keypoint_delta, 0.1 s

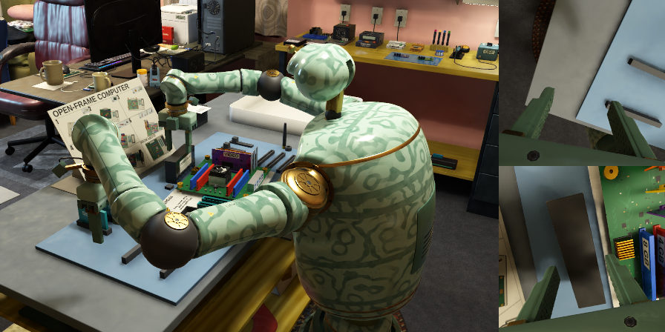R -213 667 1491, 0 100 0, 95 0 -32, 54. L -286 592 908, 0 100 0, 32 0 95, 63. Base. Camera 1595, 1 44 90, 100 -2 0

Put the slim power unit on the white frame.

R502516506500501499500501498 L500500500 B500500500
